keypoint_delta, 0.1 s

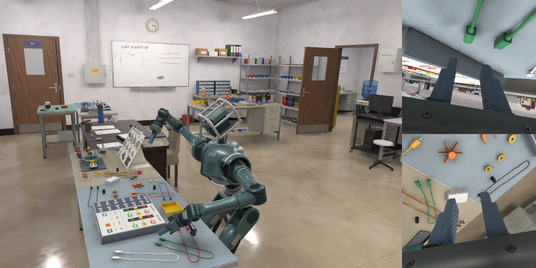R -325 525 1946, -39 90 -19, -9 -24 -97, 30. L -164 790 1289, -71 64 30, -39 -1 -92, 30. Base. Camera 846, 1 23 97, 100 -2 0

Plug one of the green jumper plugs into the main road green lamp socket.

L501511503500500500501500500
